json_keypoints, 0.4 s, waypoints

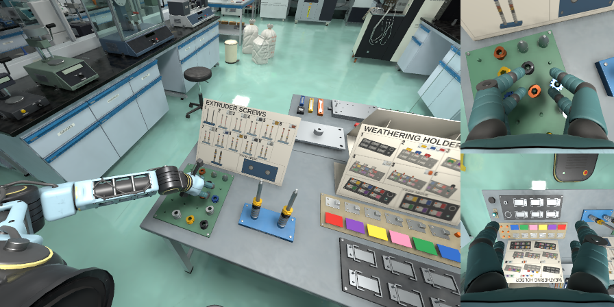R 359 -426 432, 0 0 -100, 0 100 0, 112, tips 19 -66 131, 19 66 131, -19 66 131, -19 -66 131. L 498 258 68, 56 -17 -81, -29 -96 0, 36, tips 19 26 131, 19 -26 131, -19 -26 131, -19 27 131. Base. Head 19 46. Camera 129 26 687, 66 22 -72, 32 -95 0
{"right": {"points": [359.7, -426.1, 552.5, 359.5, -491.8, 432.4, 359.4, -360.1, 432.5], "thumb": [18.6, -65.9, 131.2], "index": [18.6, 65.7, 131.2], "middle": [-18.6, 65.7, 131.2], "ring": [-18.6, -65.7, 131.2]}, "left": {"points": [430.0, 278.9, 165.3, 489.4, 231.1, 68.4, 505.7, 284.9, 68.2], "thumb": [18.6, 26.1, 131.4], "index": [18.6, -26.3, 131.2], "middle": [-18.6, -26.4, 131.1], "ring": [-18.6, 26.6, 131.2]}, "base": [0.0, 0.0, 0.000], "head": [0.329, 0.801]}

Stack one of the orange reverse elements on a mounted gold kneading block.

{"right": {"points": [359.6, -426.3, 552.4, 359.4, -492.0, 432.3, 359.3, -360.3, 432.5]}, "left": {"points": [431.4, 281.5, 124.8, 490.9, 234.4, 27.7, 507.1, 288.5, 27.8], "thumb": [18.6, 26.3, 131.4], "index": [18.6, -27.0, 131.4], "middle": [-18.6, -26.7, 131.1], "ring": [-18.6, 26.9, 131.2]}}
